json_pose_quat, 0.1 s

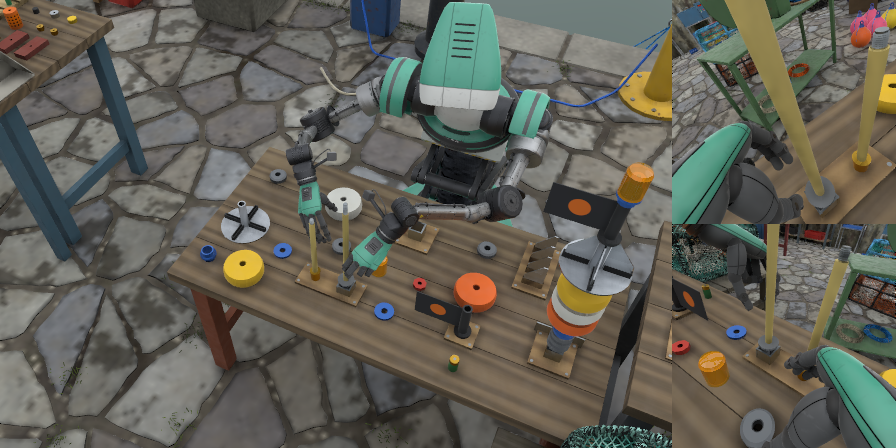R 616 -222 120, -13 48 -87, 97 26 0, 96, tips 15 -12 123, 21 106 124, 4 106 125, -13 107 122, -28 104 102. L 748 -81 153, -7 -31 -95, -97 25 -1, 36, tips 15 -21 125, 24 -72 126, 7 -72 125, -10 -40 66, -21 -39 60. Base. Camera 1692 352 1523, -58 -30 -76, -44 90 -2
{"right": {"position": [0.616, -0.222, 0.120], "rotation": [0.204, -0.590, -0.766, -0.154], "gripper": 0.096, "thumb": [0.015, -0.012, 0.123], "index": [0.021, 0.106, 0.124], "middle": [0.004, 0.106, 0.125], "ring": [-0.013, 0.107, 0.122], "little": [-0.028, 0.104, 0.102]}, "left": {"position": [0.748, -0.081, 0.153], "rotation": [0.124, 0.604, -0.781, 0.100], "gripper": 0.036, "thumb": [0.015, -0.021, 0.125], "index": [0.024, -0.072, 0.126], "middle": [0.007, -0.072, 0.125], "ring": [-0.010, -0.040, 0.066], "little": [-0.021, -0.039, 0.060]}, "base": [0.000, 0.000, 0.000]}

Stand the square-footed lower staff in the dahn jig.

{"right": {"position": [0.616, -0.222, 0.121]}, "left": {"position": [0.740, -0.105, 0.143], "rotation": [0.124, 0.603, -0.781, 0.100], "gripper": 0.027, "thumb": [0.015, -0.026, 0.125], "index": [0.024, -0.066, 0.126], "middle": [0.007, -0.067, 0.125]}}
